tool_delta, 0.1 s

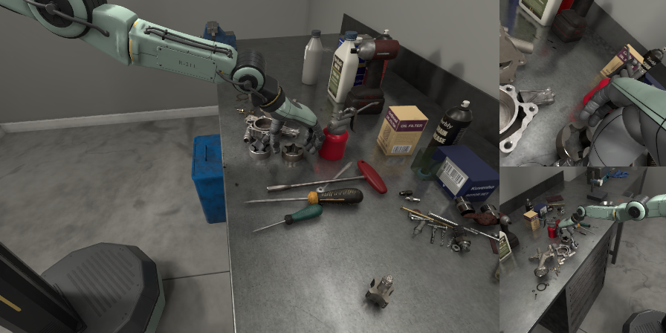R 107 447 593, 0 100 0, 97 0 24, 70, tips 19 12 149, 27 101 150, 5 101 150, -16 102 146. Camera 483, -2 66 75, 100 3 0

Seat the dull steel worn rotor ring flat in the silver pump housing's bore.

R500501507500500500501t500500500i500500500m500500500r500500500
